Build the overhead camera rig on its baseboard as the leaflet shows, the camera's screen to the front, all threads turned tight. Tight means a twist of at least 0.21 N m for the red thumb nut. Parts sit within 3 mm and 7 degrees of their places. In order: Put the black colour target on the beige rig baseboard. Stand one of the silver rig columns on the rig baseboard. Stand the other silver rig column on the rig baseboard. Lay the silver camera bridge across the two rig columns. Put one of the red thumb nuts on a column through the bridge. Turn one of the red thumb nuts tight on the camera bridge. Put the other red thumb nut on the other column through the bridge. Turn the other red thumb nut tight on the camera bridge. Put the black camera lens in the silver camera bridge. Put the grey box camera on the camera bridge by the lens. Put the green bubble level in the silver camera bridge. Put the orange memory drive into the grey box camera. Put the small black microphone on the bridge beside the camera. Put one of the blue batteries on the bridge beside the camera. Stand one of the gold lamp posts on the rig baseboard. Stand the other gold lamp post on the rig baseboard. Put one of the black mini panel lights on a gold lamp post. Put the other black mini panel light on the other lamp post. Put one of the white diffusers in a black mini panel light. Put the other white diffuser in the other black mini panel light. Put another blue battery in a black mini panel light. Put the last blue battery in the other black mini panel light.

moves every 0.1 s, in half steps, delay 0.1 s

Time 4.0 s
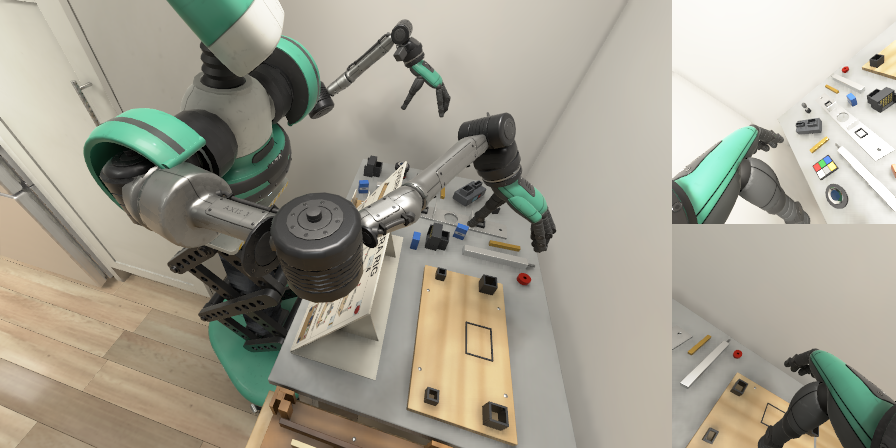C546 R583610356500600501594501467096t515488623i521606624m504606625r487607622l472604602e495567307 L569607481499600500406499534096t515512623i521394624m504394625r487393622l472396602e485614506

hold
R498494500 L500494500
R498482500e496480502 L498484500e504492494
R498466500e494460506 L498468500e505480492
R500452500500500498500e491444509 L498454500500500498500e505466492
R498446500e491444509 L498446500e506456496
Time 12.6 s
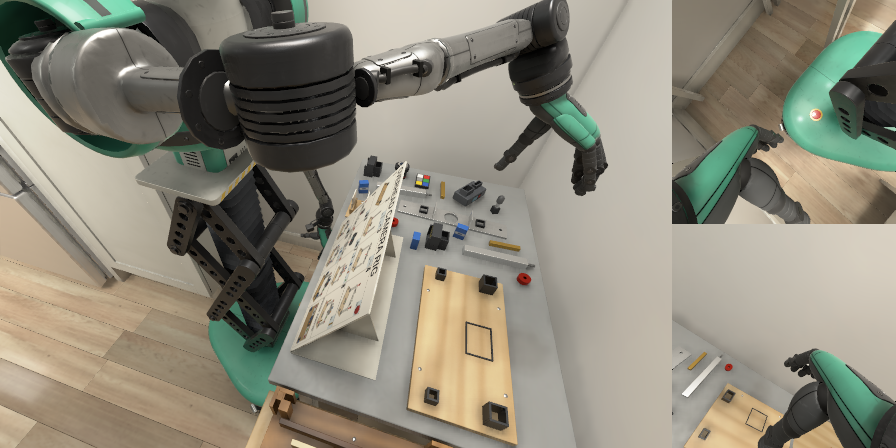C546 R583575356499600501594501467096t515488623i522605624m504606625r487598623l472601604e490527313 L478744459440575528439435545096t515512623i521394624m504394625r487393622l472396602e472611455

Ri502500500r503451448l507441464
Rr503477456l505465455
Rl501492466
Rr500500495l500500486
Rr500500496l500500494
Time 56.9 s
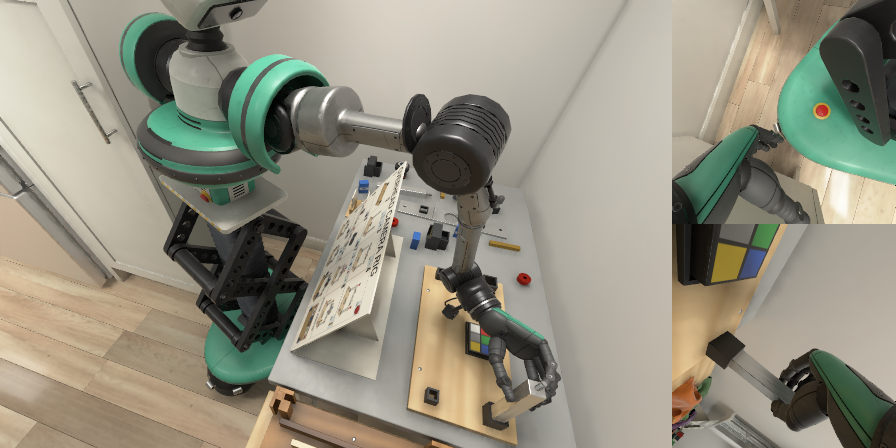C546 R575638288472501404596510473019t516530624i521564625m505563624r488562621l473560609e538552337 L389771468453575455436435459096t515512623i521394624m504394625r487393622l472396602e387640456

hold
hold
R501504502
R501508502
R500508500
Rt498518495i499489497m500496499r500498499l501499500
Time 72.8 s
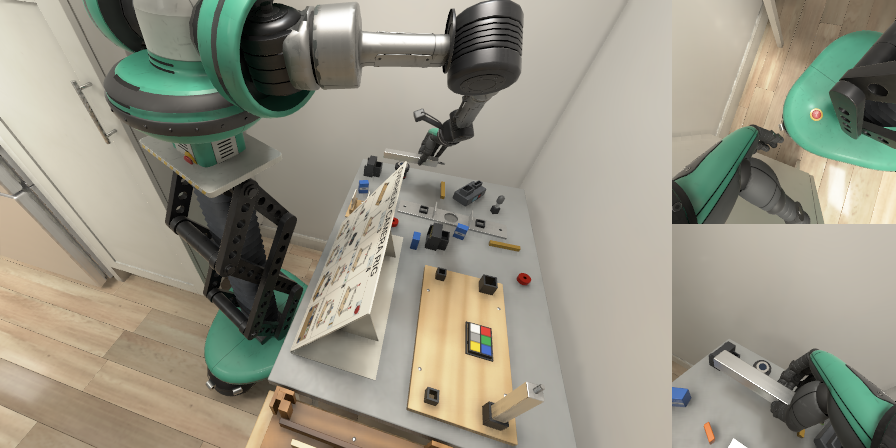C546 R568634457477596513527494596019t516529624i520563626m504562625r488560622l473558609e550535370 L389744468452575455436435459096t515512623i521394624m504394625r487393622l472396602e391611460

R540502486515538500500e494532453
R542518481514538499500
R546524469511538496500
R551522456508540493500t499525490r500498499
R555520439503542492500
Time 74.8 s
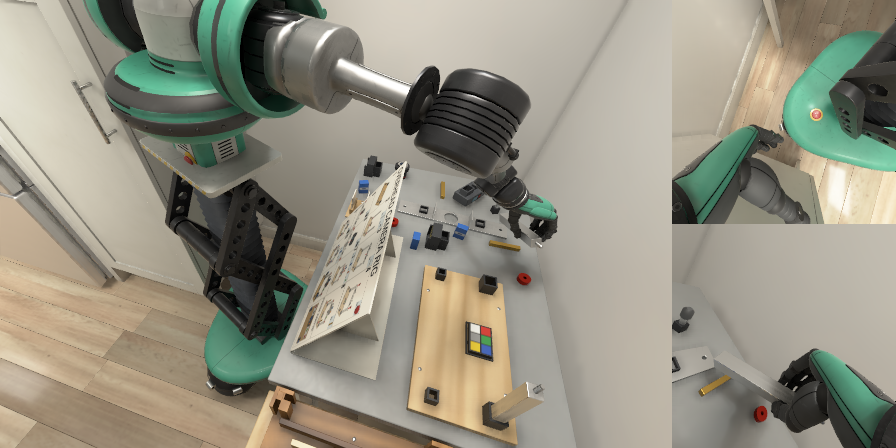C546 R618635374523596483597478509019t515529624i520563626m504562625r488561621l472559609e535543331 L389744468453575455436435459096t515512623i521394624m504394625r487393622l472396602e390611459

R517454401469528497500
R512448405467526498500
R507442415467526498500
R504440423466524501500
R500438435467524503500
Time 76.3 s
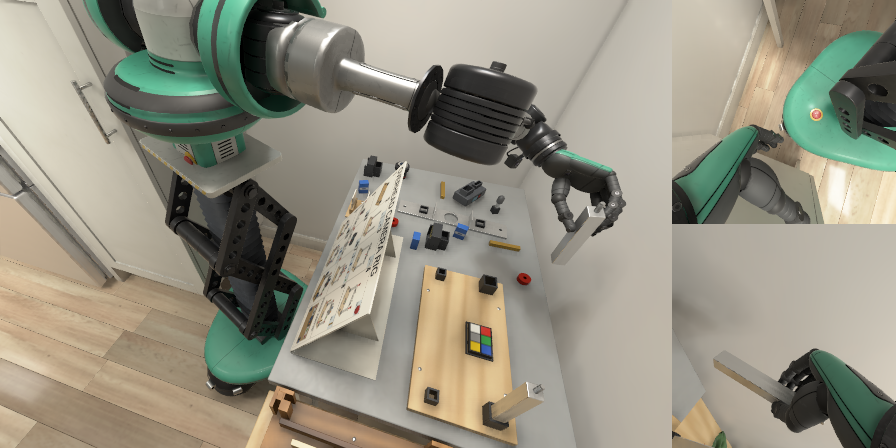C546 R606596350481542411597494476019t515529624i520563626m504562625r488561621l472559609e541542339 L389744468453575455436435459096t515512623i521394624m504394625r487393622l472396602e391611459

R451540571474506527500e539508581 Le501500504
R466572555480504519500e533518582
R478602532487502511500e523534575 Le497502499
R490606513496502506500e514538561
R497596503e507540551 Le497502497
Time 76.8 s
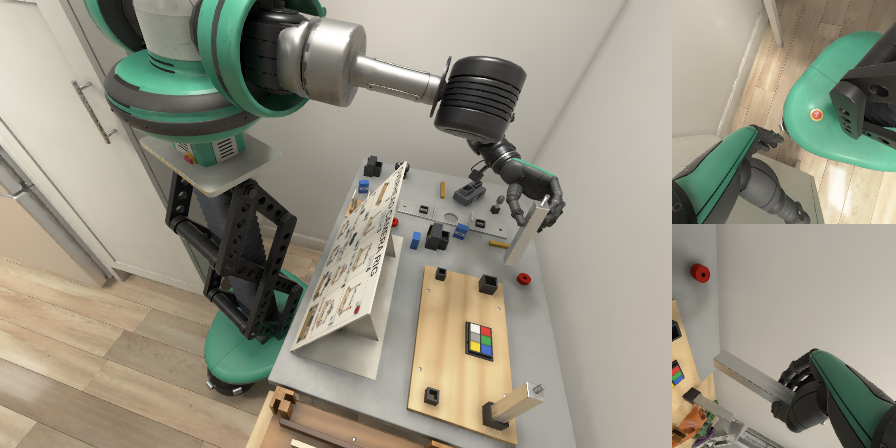C546 R598615360472525407596505473019t515529624i520563626m504562625r488561621l472559609e548548358 L389744468452575455436435459096t515512623i521394624m504394625r487393622l472396602e391611460

R500574500e505534539
R498556501 Le497502497
R498528501
hold
hold
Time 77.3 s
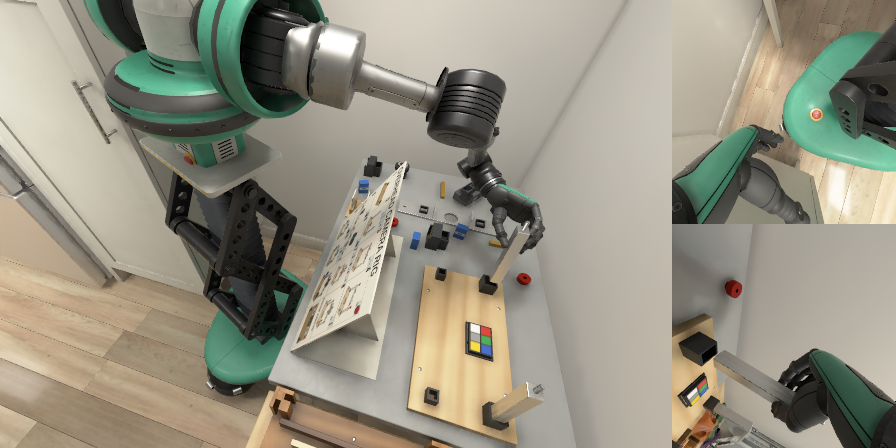C546 R597627360472525407596506472019t515529624i520563626m504562625r488561621l472559609e548554364 L389744468452575455436435459096t515512623i521394624m504394625r487393622l472396602e390611460

hold
Rm501496499r499499500l500498499
hold
R501500502
hold
Ri501484494r501497499
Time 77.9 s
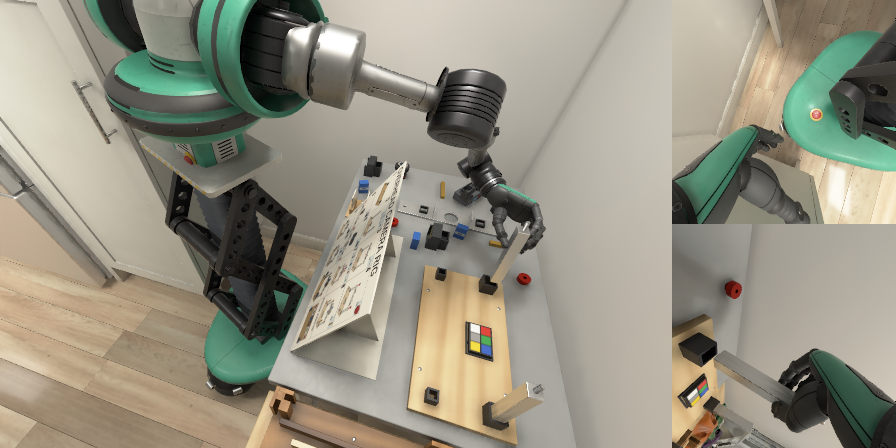C546 R598627360472526407596506473019t515529624i520563626m505562625r487561622l471559609e548554364 L389744468453575455436435459096t515512623i521394624m504394625r487393622l472396602e391611460

hold
hold
R499504503503496503500t499524491i499486495r500498499
R499510507507494506500
R498512505506494504500
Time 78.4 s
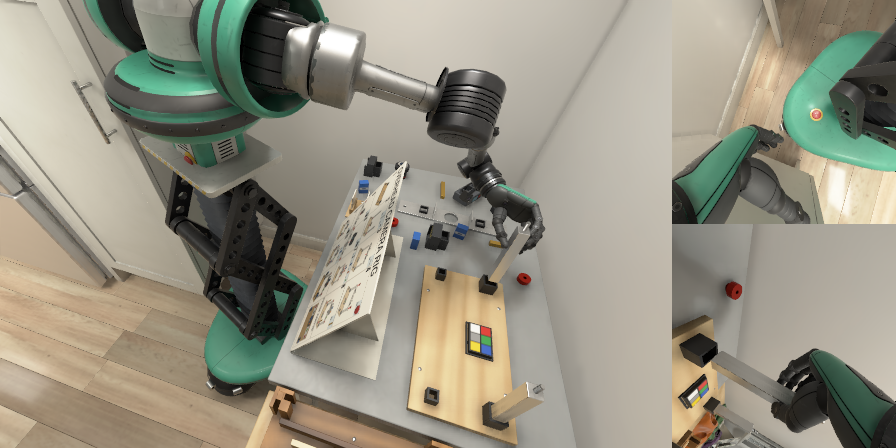C546 R598628361473526407596507474019t515529624i522562626m505562625r487561622l472559609e548554364 L389744468453575455436435459096t515512623i521394624m504394625r487393622l472396602e391611460

R498510501503496503500
R500508496
R501508493
R500510496
R498512501
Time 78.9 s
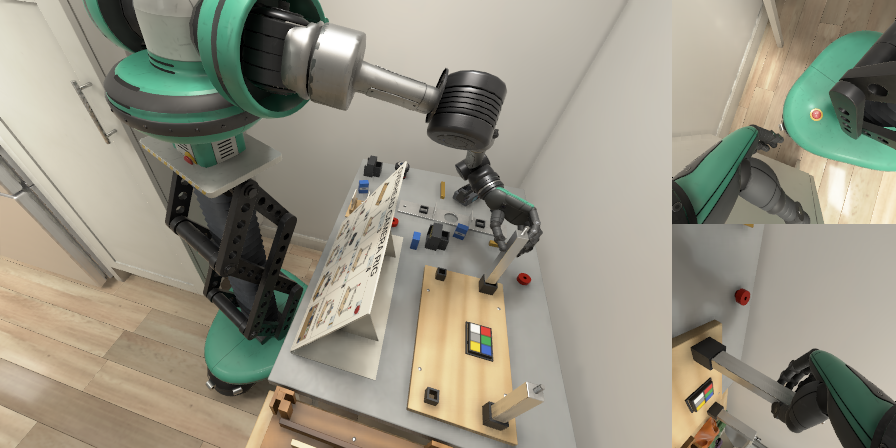C546 R598630360475528407597510477019t514529624i521562626m505562625r487561621l472559609e548554363 L389744468453575455436435459096t515512623i521394624m504394625r487393622l472396602e390611460

hold
Rt502525491l502498500
Rt504525491
hold
Rt505525491l502497499
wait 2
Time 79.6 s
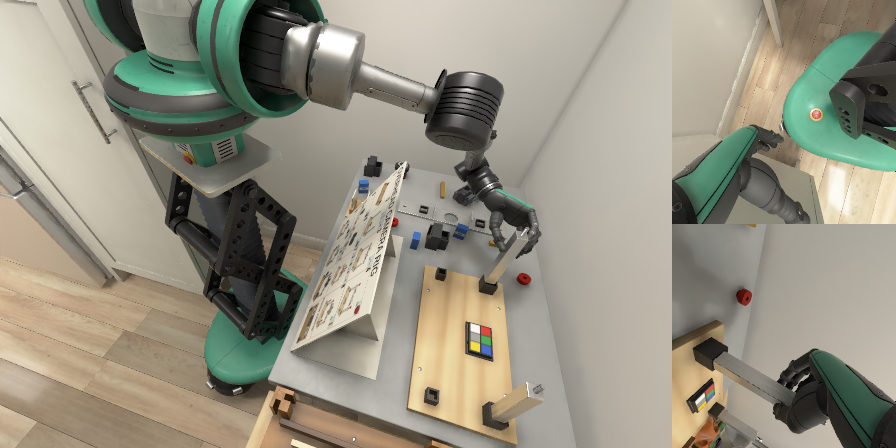C546 R597631361475528407597509477019t512528624i521562625m505562625r487561621l472559609e548555364 L389744468453575455436435459096t515512623i521394624m504394625r487393622l472396602e391611460

R500494500t506526491
R500484500
R502484499
R500492500
Rt503525492i499484495r500499500l499499500
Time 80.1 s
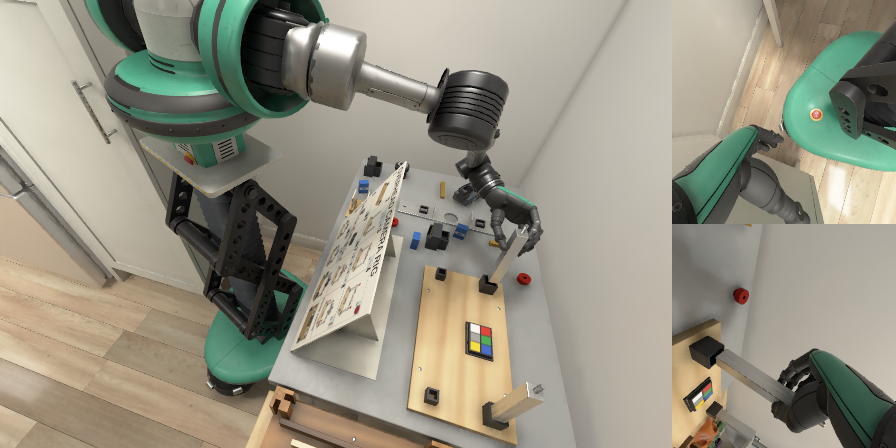C546 R598629361475528407597510477019t515529624i521563626m505562625r487560621l473557609e548553362 L389744468452575455436435459096t515512623i521394624m504394625r487393622l472396602e391611460

hold
hold
hold
hold
R499500503501502504500
R498502505503502507500
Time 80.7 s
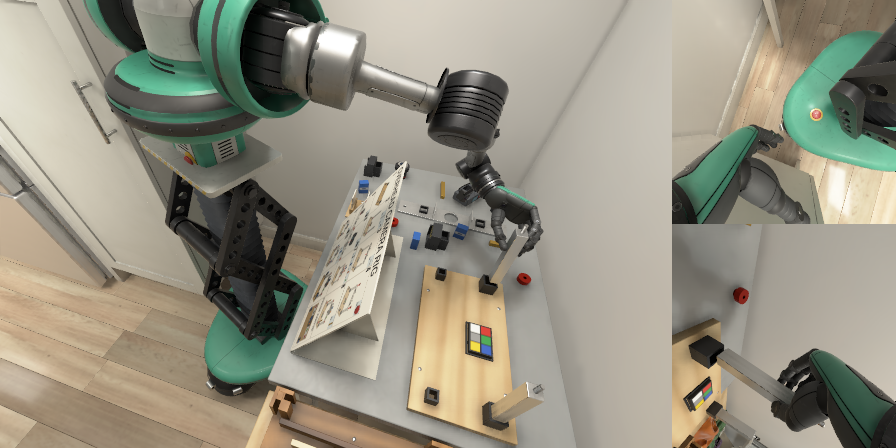C546 R597629361474528408597511476019t515530624i522564626m505563626r487560621l472557609e548553363 L389744468452575455436435459096t515512623i521394624m504394625r487393622l472396602e390611460

R499504503
R501504497
R501506493
R501506493
R499508498
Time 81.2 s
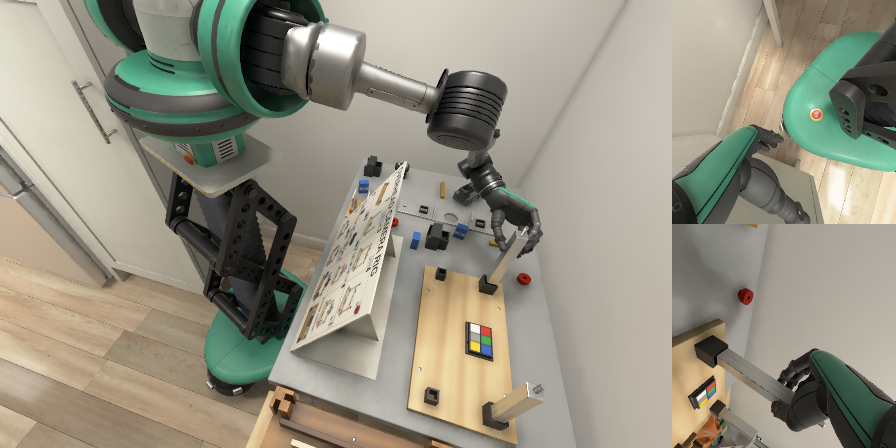C546 R598631360473528408596513476019t515529624i522564626m505563626r487560621l472557609e548554363 L389744468453575455436435459096t515512623i521394624m504394625r487393622l472396602e390611460

R499510503
R499510503501500502500
hold
R501508497501500502500
hold
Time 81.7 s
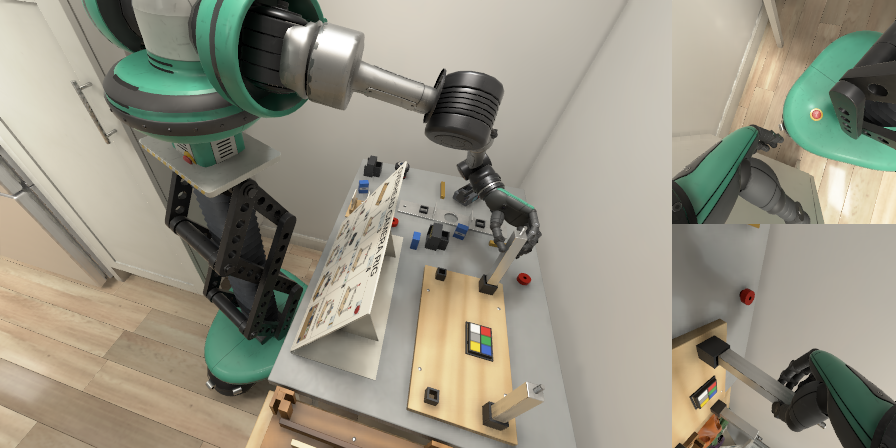C546 R597631361473528408596513476019t514529624i521564626m505562626r487560621l472557609e548555364 L389744468453575455436435459096t515512623i521394624m504394625r487393622l472396602e390611460

hold
R500508500t505525491i499483494m500495498r500498500l502500500
hold
hold
R501496497
R499486498
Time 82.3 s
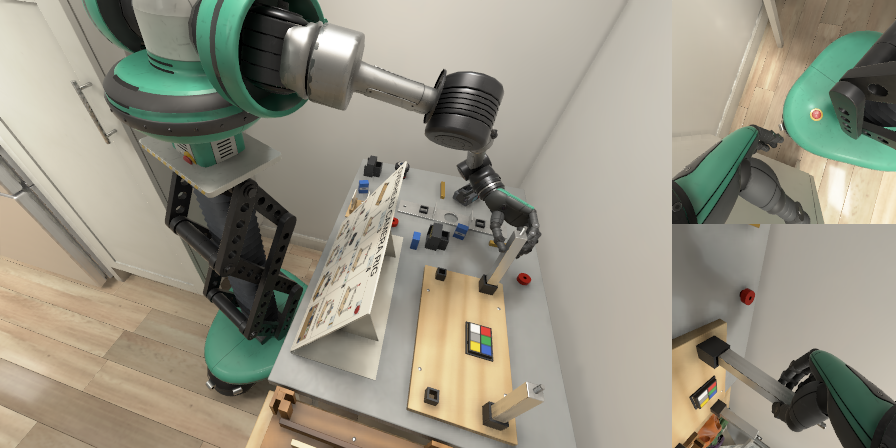C546 R597631361473528408596513476019t514529624i520564626m504562625r487560622l473558609e548555364 L389744468453575455436435459096t515512623i521394624m504394625r487393622l472396602e391611460

R501486497r501497499l499500500
hold
hold
hold
hold
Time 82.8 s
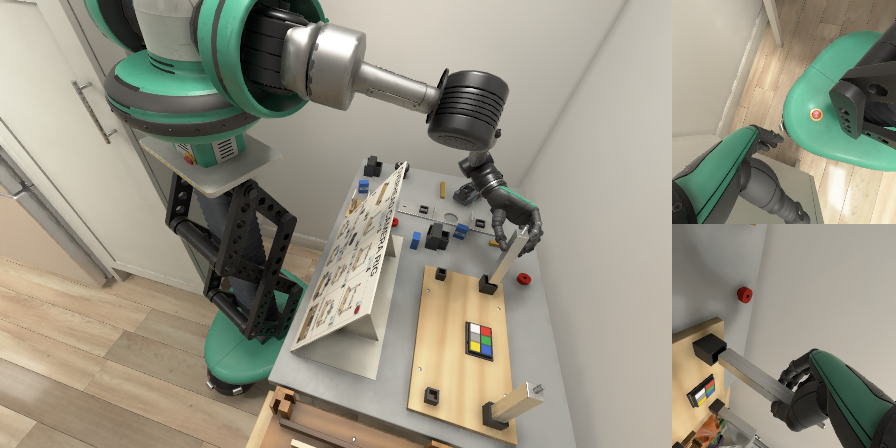C546 R597629360473528408596514476019t515529624i521564626m505562625r487559622l472557609e548553362 L389744468453575455436435459096t515512623i521394624m504394625r487393622l472396602e390611460

hold
hold
hold
R499500503501500504500
R500502504502498506500
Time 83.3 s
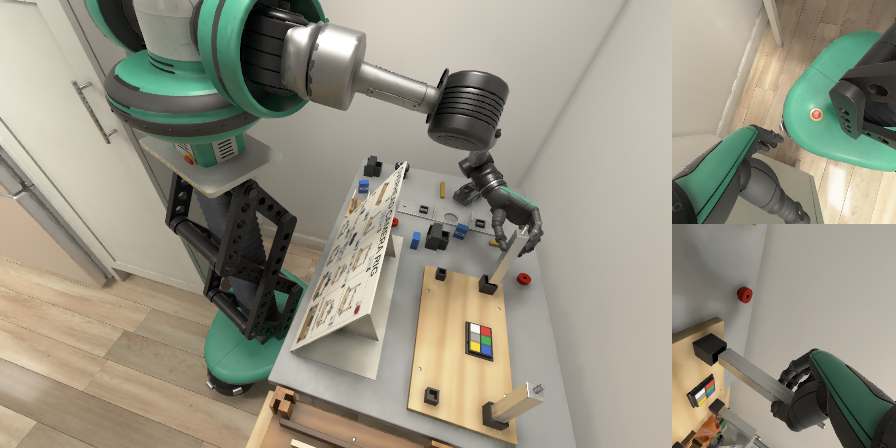C546 R597629360472528408596515476019t515529624i521564626m505562625r487559622l472557609e548553362 L389744468453575455436435459096t515512623i521394624m504394625r487393622l472396602e390611460

R501504502
R501506497
R500506494
R500506494
R499506498
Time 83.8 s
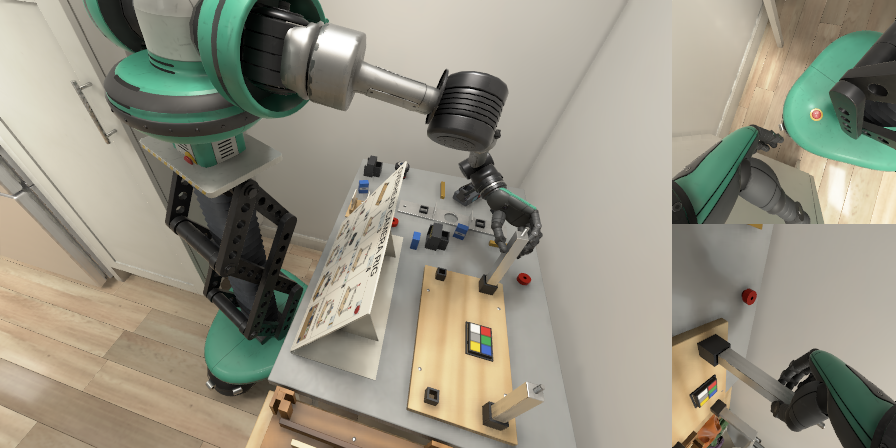C546 R598631360473528408596517477019t515529624i521564626m505562625r487559622l472558609e548554362 L389744468453575455436435459096t515512623i521394624m504394625r487393622l472396602e390611460

R499508503
R499506503
Rt502524492
R500500500
hold
hold
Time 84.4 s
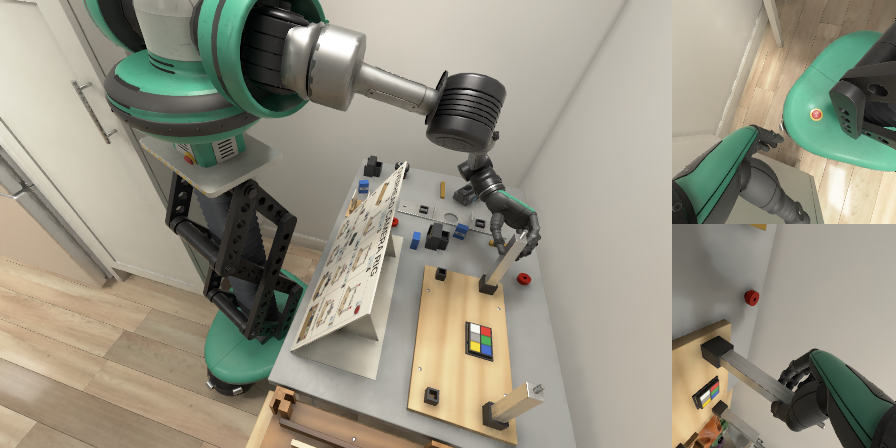C546 R598632360473528408596517477019t515529624i521564626m505562625r487559622l472558609e548555363 L389744468453575455436435459096t515512623i521394624m504394625r487393622l472396602e390611460

R500510500
R500522500
R500528500
R500526500
R500516500
R500506500
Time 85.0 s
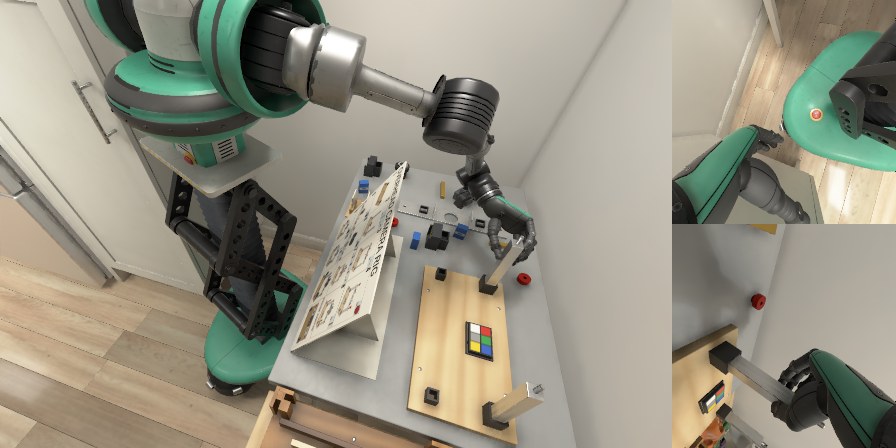C546 R598637360473528408596517477019t515529624i521564626m505562625r487559622l472558609e547558366 L389744468453575455436435459096t515512623i521394624m504394625r487393622l472396602e390611460

hold
hold
R500504500
R500508500
R498508501
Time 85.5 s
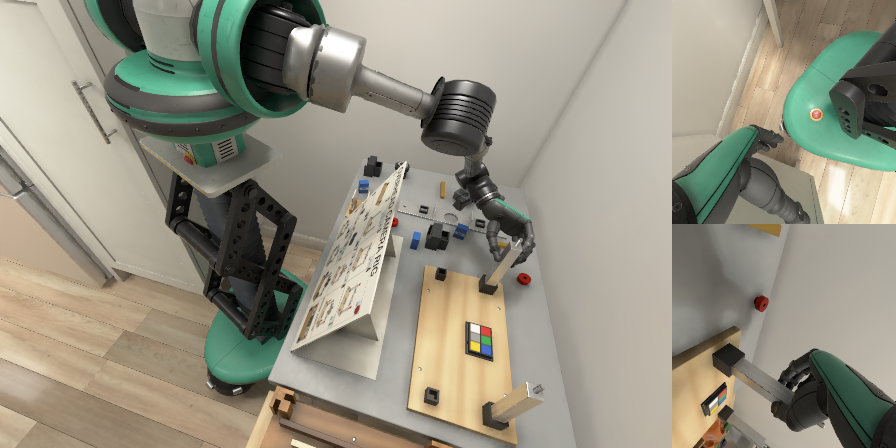C546 R598639360473528408596517477019t515529624i521564626m505562625r487559622l472558609e547559367 L389744468453575455436435459096t515512623i521394624m504394625r487393622l472396602e390611460

Rt502519494i500487496m500496498r500498499
R500500500t501506499i500496499m500499500r500499500
R500498500t500499500i500501500m500501500r500501500l500501500
Rt500499500i500501500m500502500r500502500l500502500
Rt500499500i500502500m500502500r500503500l500503500
R500498500t500498500i500502500m500503500r500503500l500503500
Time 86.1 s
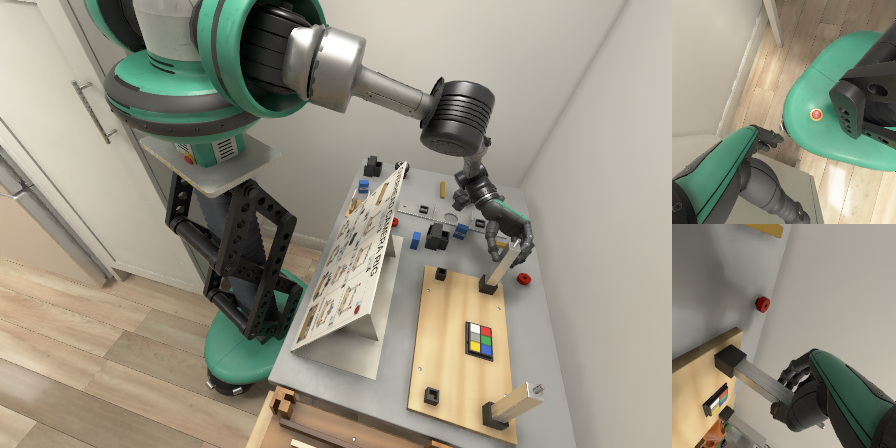C546 R598639360473528408596516477023t515527625i521565626m505563626r487560622l472558609e547559367 L389744468453575455436435459096t515512623i521394624m504394625r487393622l472396602e390611460

Rt500495500i500506500m500505500r500507500l500507500
Rt500494500m500507500r500510500l499513500
R501498502t500496500l500510500
R506488515t500499500i500501499l500508500
R510478530
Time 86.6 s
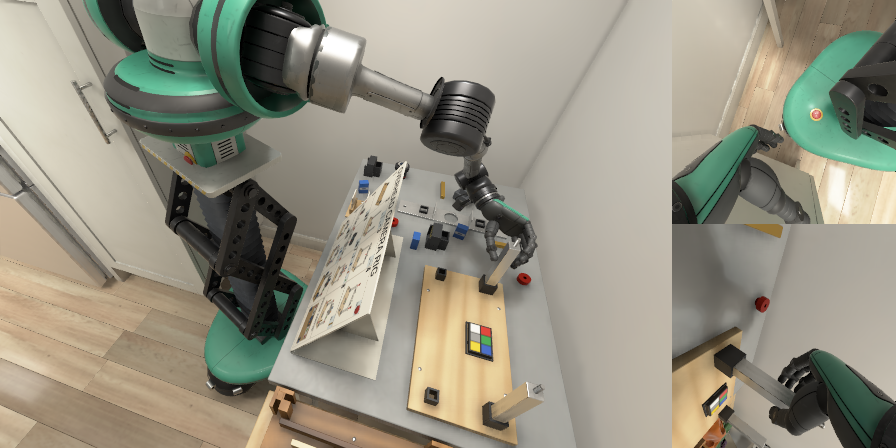C546 R598639360473528408596516477035t515521625i521572626m504571626r487571622l472571609e547559367 L389744468453575455436435459096t515512623i521394624m504394625r487393622l472396602e390611460

R511474539
R510474537
R505482524
hold
R500500500
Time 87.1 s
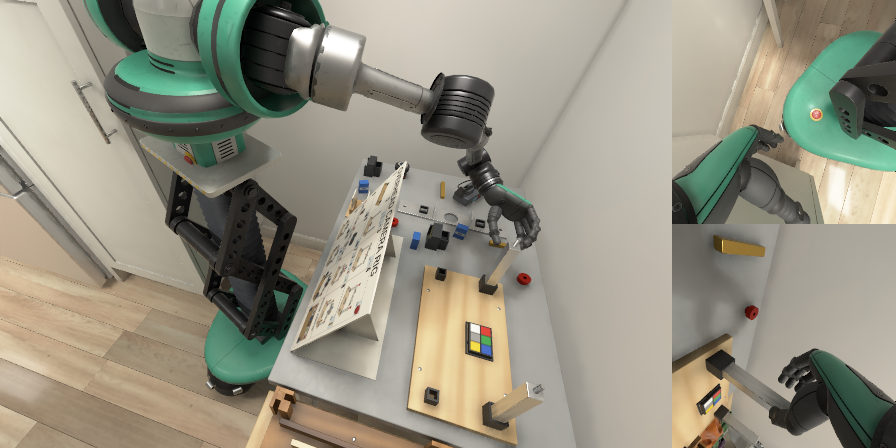C546 R600634368473528408596516477035t515522625i521571625m504572626r487572622l472574609e548558371 L389744468453575455436435459096t515512623i521394624m504394625r487393622l472396602e390611460

hold
hold
Rt500497500i500505501m500502500r500499499
Rt500486501i501516502m500511501r501487493l502494499
Rt500475500i502524501m501523501r502471475l505477490
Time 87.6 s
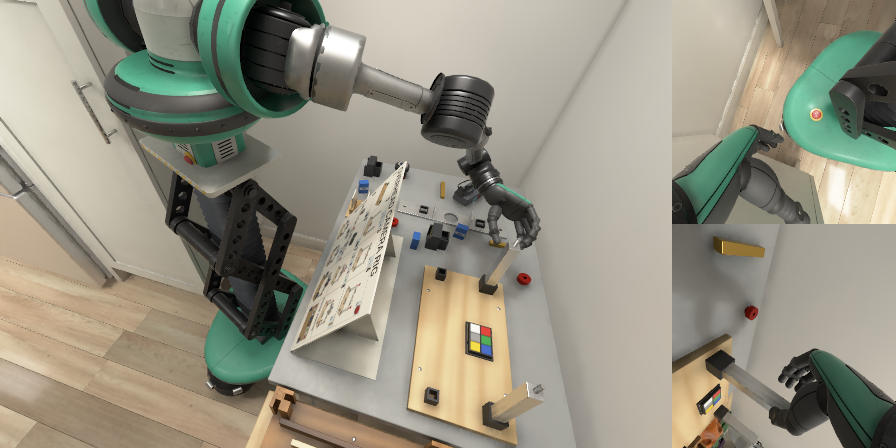C546 R600634368473528408596516477038t515521625i521574626m504573626r487571621l472574609e548558371 L389744468453575455436435459096t515512623i521394624m504394625r487393622l472396602e390611460

Rt501471499i503528498m502530500r503469455l507467472
Rt501478497m502524498r502482457l505471458
Ri501511497m501514498r501495473l502489463
Rt500496499l500498478
Ri500501500l500501492
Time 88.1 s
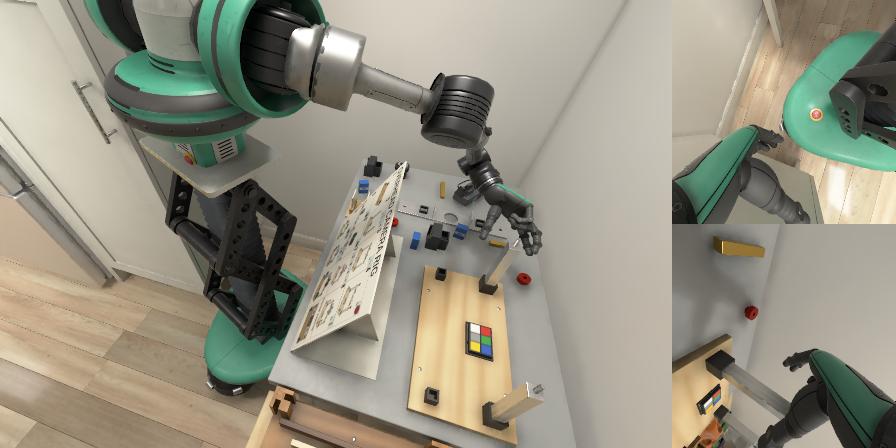C546 R600634368473528408596516477096t516489623i524605624m506606625r490539571l479539565e548558371 L389744468453575455436435459096t515512623i521394624m504394625r487393622l472396602e390611460

Rr500501495l500500497
hold
R501500502
R504502509507502497500e503494507
R506504521516504496500t500502501i500497501m500497500
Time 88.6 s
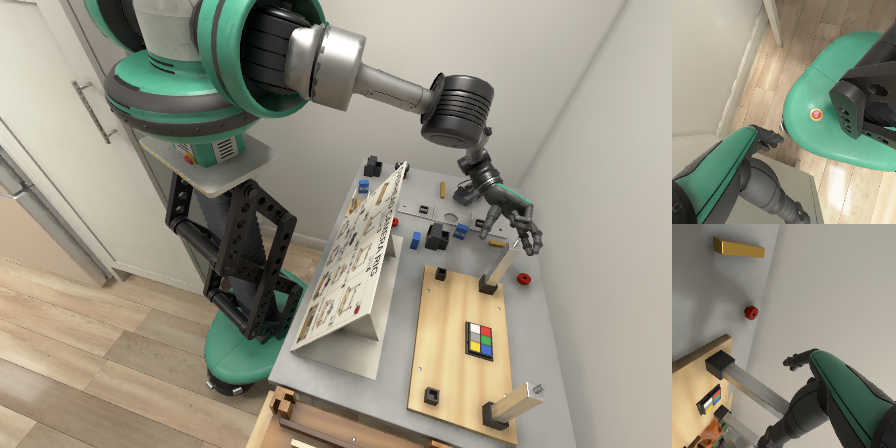C546 R600634369472530409596516476096t515488623i524605624m506606625r490540566l479539560e548558371 L389744468452575455436435459096t515512623i521394624m504394625r487393622l472396602e391611460

R510504535523506493500t500508501i500492501m500491500
R513508542529506491500t500511501i500488501m500487500
R515510548533506487500t500512500i500488500m500487500
R515510548535508486500t500503501i500501500m500499501
R514510551536508488500t500513501i500496500m500494500r500500498l500500498
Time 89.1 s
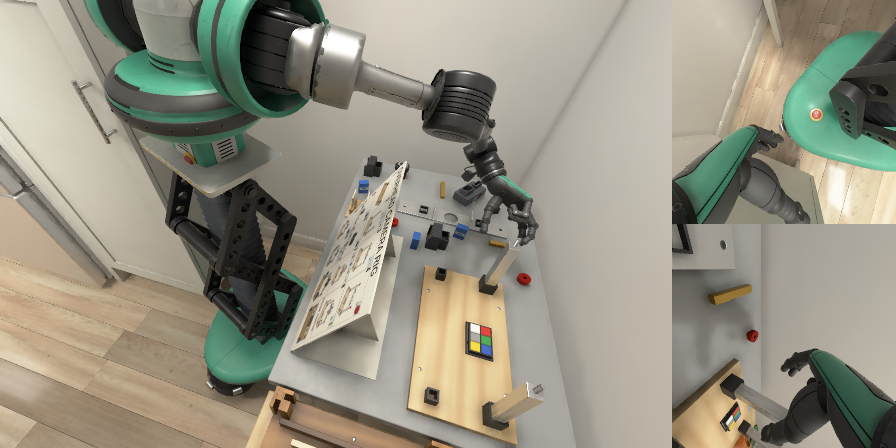C546 R603637380471554421596514475077t515501624i524592626m506593625r490540566l479539560e549556372 L389744468453575455436435459096t515512623i521394624m504394625r487393622l472396602e391611460

R516512550536508488500t500504500m500497500r500500501l501500500
R516512550536508488500t500510500m500494499r500500499l500500499
R515512548535508486500t500516499i499492500m500492499r500500497l500500498
R515512548535508486500t500499500i500501500m500499500r500500501l500500501
R513514549536508488500t500493500i500501500m500502501r500500501l500500501
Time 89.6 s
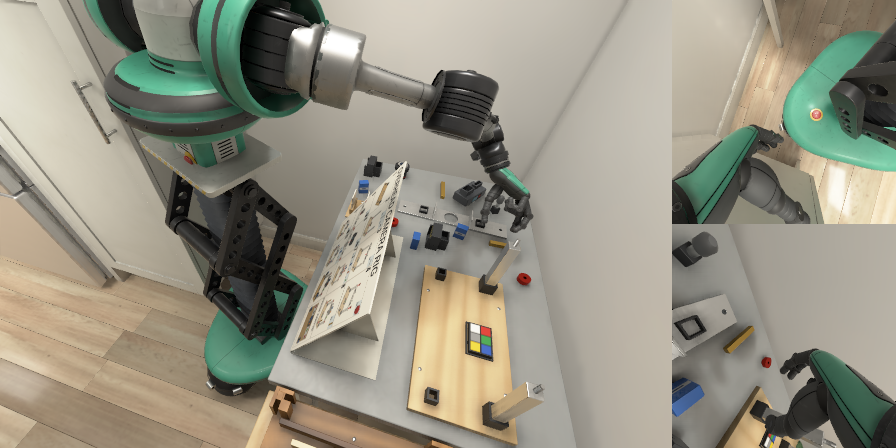C546 R607641394474579444595512472055t515516625i523586626m506585625r490540564l478539558e549556371 L389744468453575455436435459096t515512623i521394624m504394625r487393622l472396602e391611460

R512514547536506488500m500504501
R514514546536506488500t500494499m500502500
R515512548538508487500e501496491
R513514549538508487500e502496495
R513514549535508486500
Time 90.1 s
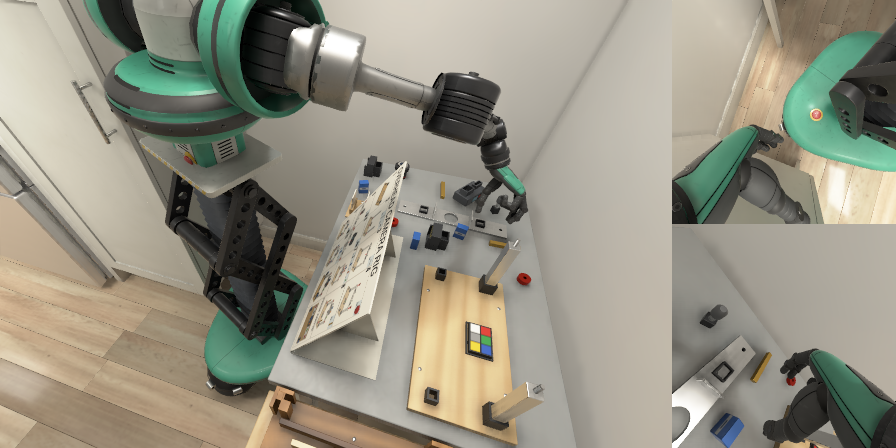C546 R611646407480595474594511469070t515504624i523589626m506589625r490540566l478539560e549555370 L389744468453575455436435459096t515512623i521394624m504394625r487393622l472396602e390611459

R512516547535508486500
R511524545534506489500
R510532541532506489500
R506538530522504491500
R500536517513502495500
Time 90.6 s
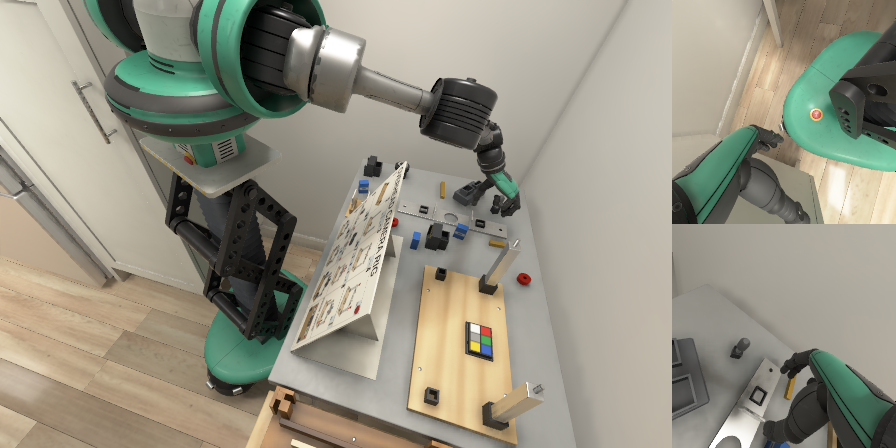C546 R614652419489599500594511466071t515504624i523589626m506589625r490540566l478539560e548558370 L389744468453575455436435459096t515512623i521394624m504394625r487393622l472396602e390611459

R499522507
hold
R500500500
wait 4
R495512498
R490526496t500504500i500499500m500497500
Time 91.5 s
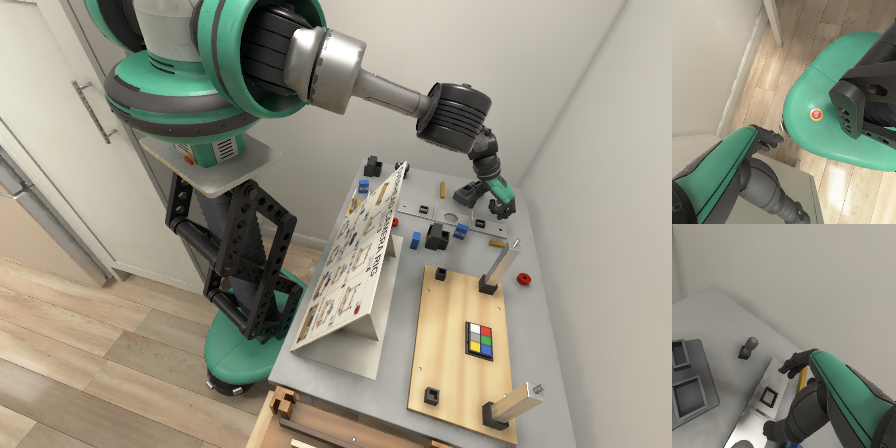C546 R614656420490599504594511466071t515504624i523589626m506589625r490540566l478539560e547561371 L389744468453575455436435459096t515512623i521394624m504394625r487393622l472396602e390611459

R490536496t500510500i500493500m500492500
R493538499t500513500i500490500m500488500
R496536501t500512500i500490500m500488500
R494532502t500511500i500489500m500488500
R498518501500502500500t500499500i500493500m500495500
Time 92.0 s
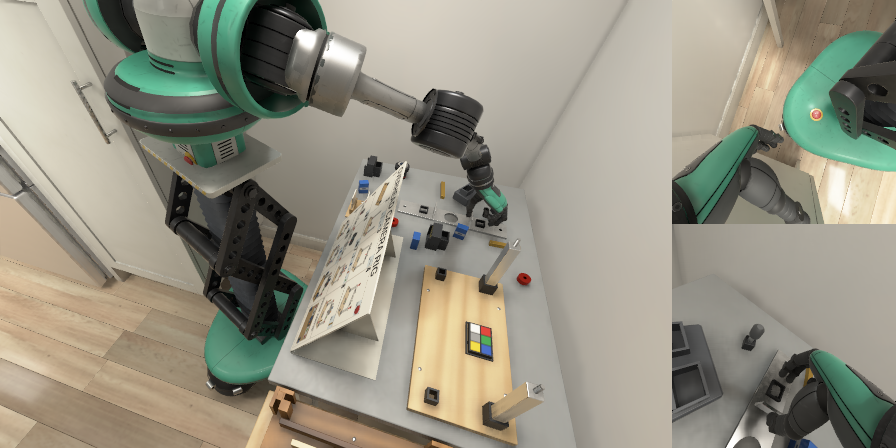C546 R612664420490599504594511466049t515515624i523580626m506578625r490540566l478539560e546565374 L389744468453575455436435459096t515512623i521394624m504394625r487393622l472396602e390611459

Rt500496500i500494500m500501500
Rt501514498i499494499m500493498r500500499l501500499
R498504501t502531493i499487497m499486496r500500497l501500497
Rt504542486i498480494m499480493
Rr500500497
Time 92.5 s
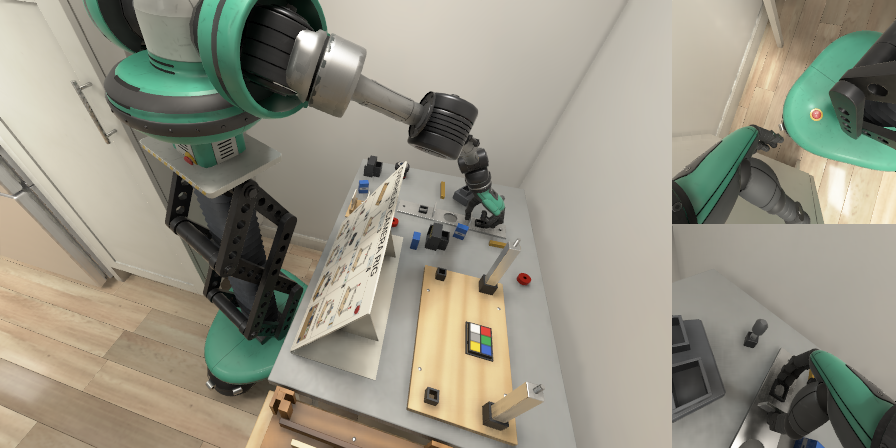C546 R612667420490599504593511466044t515516624i523574626m506574625r490540565l479539559e545566375 L389744468453575455436435459096t515512623i521394624m504394625r487393622l472396602e390611459

Rt504541486i498478494m500479493r500500497l501500497
hold
Rt504539487r500500497
Rt503537488i498480495m499481494r500500497l500500498
Rt502533490i498482496m499483495l500500498
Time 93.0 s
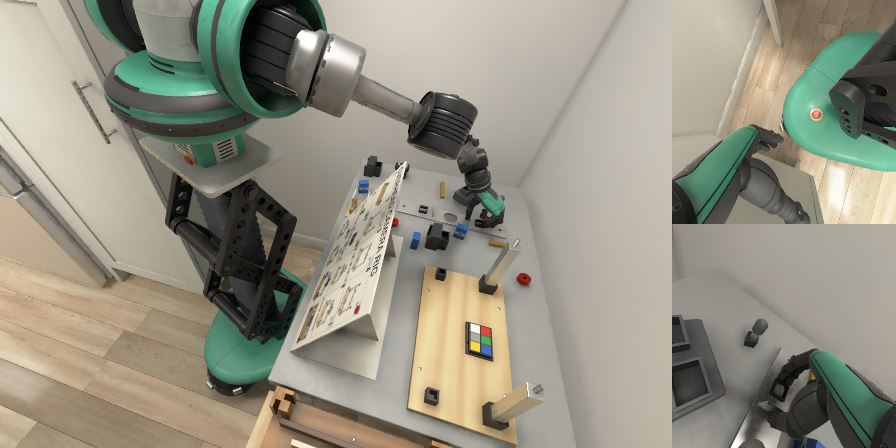C546 R612667420490599504593511466042t515517624i524574625m507574625r490540560l479539555e545566375 L389744468453575455436435459096t515512623i521394624m504394625r487393622l472396602e390611459

Rt502531491i498484496m499484495r500501498
R500498500t502528493i499485497m499485496l500501498
R502480499m499486496r500501499
R504458499500498500500t502527493r499501499
R506432498500496500500i498486497l500501499
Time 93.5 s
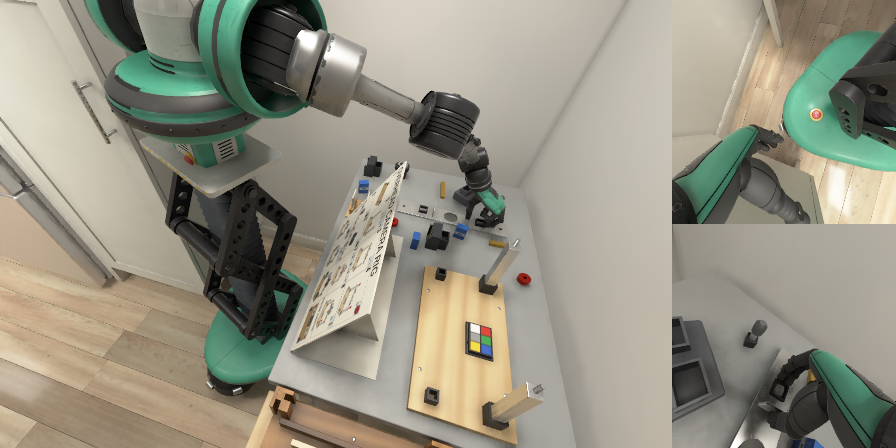C546 R612665420490599504593511466043t515516624i524574625m506574625r491541557l479540552e546566375 L389744468452575455436435459096t515512623i521394624m504394625r487393622l472396602e390611459

R502418499501490502500t502527494r499501499e514452460
R502398499501484502500r500501499
R499386498501478502500t501528493l500501500
R499378498501476502500t501529493i499486497r500502499
R500380500499476503500
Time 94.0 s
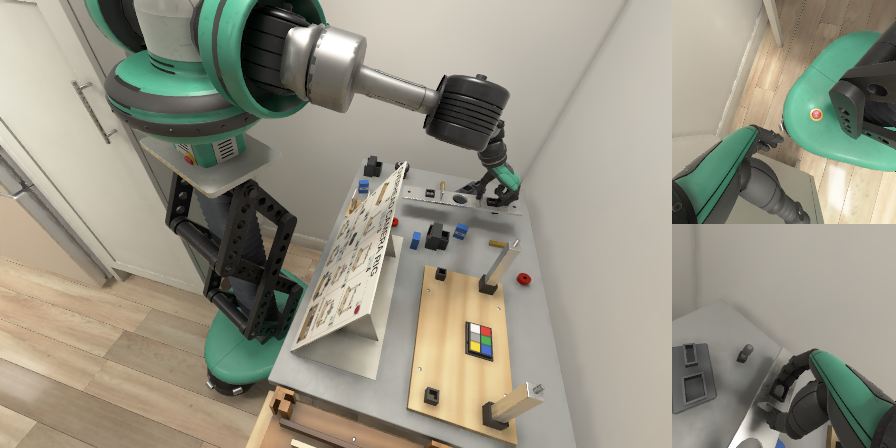C546 R612638419491600502598509480043t515516625i523574625m506573625r490542556l478542551e548552359 L389744468452575455436435459096t515512623i521394624m504394625r487393622l472396602e390611459

R499380496500474504500t502531492i499485497m500486496
R496382491501470504500t502532492
R493390477501466502500
R489404461501462502500
R483428442499460503500
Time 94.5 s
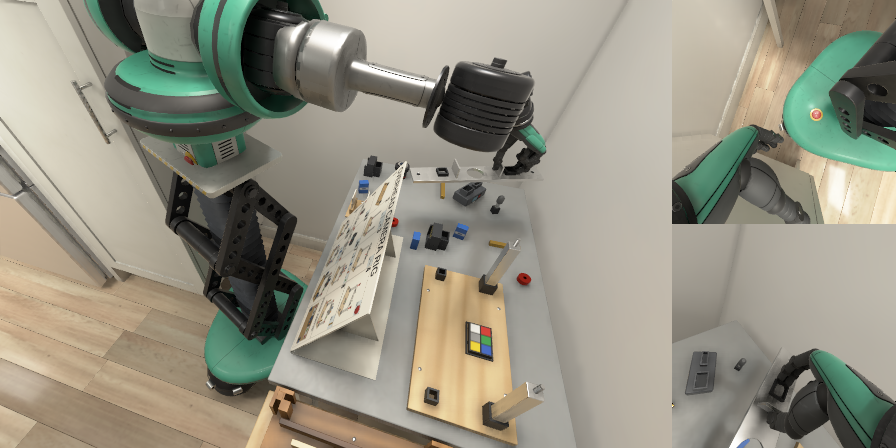C546 R612613416491600499599509504043t516516625i524573625m507574625r490543556l478542551e545544348 L389744468452575455436435459096t515512623i521394624m504394625r487393622l472396602e390611459

R481448430499460503500t501530492i499486497
R478470423499460503500
R477484416501458504500
R475494411501458504500
R475498409499460503500e446490440
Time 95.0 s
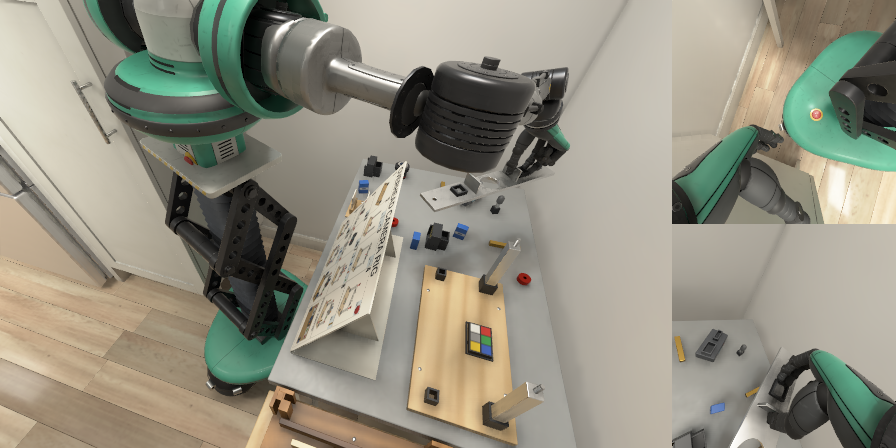C546 R606604395491600496590510542043t515516625i524573625m507574625r490543556l478542551e531537326 L389744468453575455436435459096t515512623i521394624m504394625r487393622l472396602e390611459

R475498409499460503500e446496451
R475498411499460503500e448498456
R475498409499460503500
R475498409499460503500t502529493m499487496
R475498409499460503500
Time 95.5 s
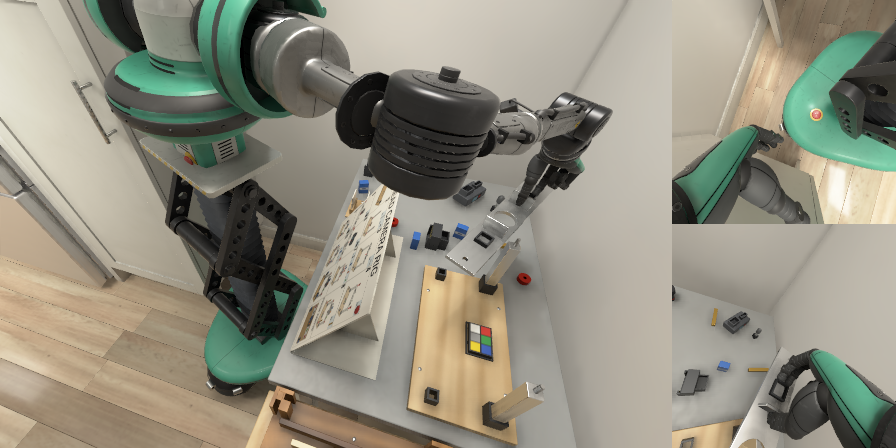C546 R600604372493600493570510571043t515516625i524573625m507574625r490543556l478542551e517537314 L389744468453575455436435459096t515512623i521394624m504394625r487393622l472396602e390611459

R475498409498458501500
R475498409498458501500
R475500411497460503500
R475510415497462503500e484520493
R477522425498466501500
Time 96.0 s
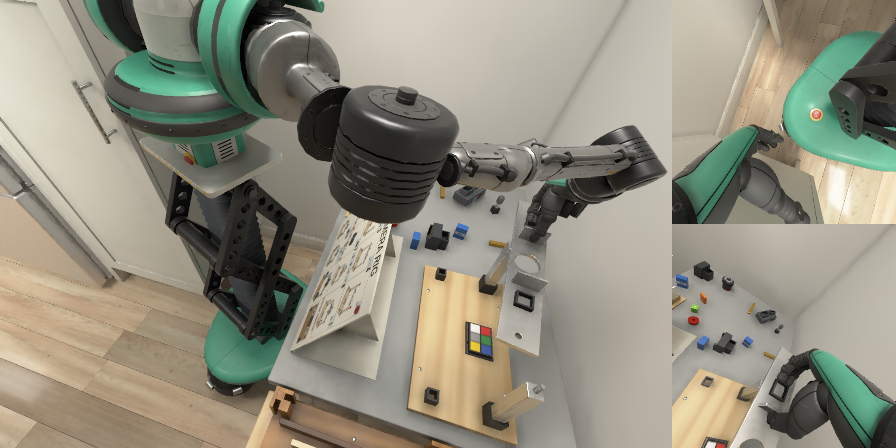C546 R594604351496600492544509589043t515516625i524573625m507574625r490543556l478542551e510539310 L389744468453575455436435459096t515512623i521394624m504394625r487393622l472396602e390611459

R484532448498476501500
R492534473496486501500
R499522492
hold
hold
